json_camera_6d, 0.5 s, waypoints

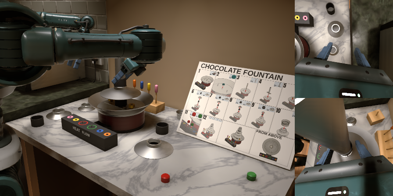R -108 -78 1120, -62 56 55, 48 -28 83, 70. L -351 -157 1300, -35 93 5, -59 -26 76, 70. Base. Camera 487, 1 -95 -32
{"right": {"position": [-0.108, -0.078, 1.120], "rotation": [-0.618, -0.780, 0.094, 0.478, -0.278, 0.833], "gripper": 0.070}, "left": {"position": [-0.351, -0.157, 1.300], "rotation": [-0.728, -0.237, -0.644, -0.589, -0.264, 0.764], "gripper": 0.070}, "base": [0.000, 0.000, 0.000]}

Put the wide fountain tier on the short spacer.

{"right": {"position": [-0.093, -0.098, 1.103], "rotation": [-0.619, -0.780, 0.094, 0.477, -0.279, 0.833], "gripper": 0.070}, "left": {"position": [-0.352, -0.157, 1.300], "rotation": [-0.728, -0.237, -0.644, -0.589, -0.264, 0.764], "gripper": 0.070}, "base": [0.000, 0.000, 0.000]}
